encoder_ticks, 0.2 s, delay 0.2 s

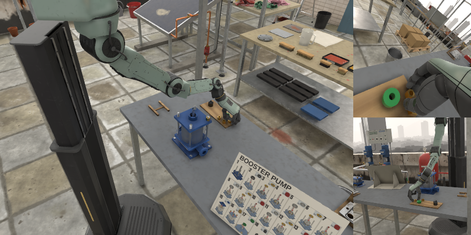R joints -45 39 34 -38 -63 84, 621 398 28, 0 1 -100, 92 -40 0, 26, tips 19 34 149, 31 78 150, 8 79 150, -14 48 80. Torso joints 822. Base. Camera 381 -787 1049, -5 76 -65, 100 7 0
1531,2492,2432,1610,1326,3003,26,19,34,149,31,78,150,8,79,150,-14,48,80,822,0,0,2048

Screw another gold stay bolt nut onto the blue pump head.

1531,2493,2430,1610,1327,3003,0,19,38,149,30,71,151,8,68,150,-14,48,79,822,0,0,2048
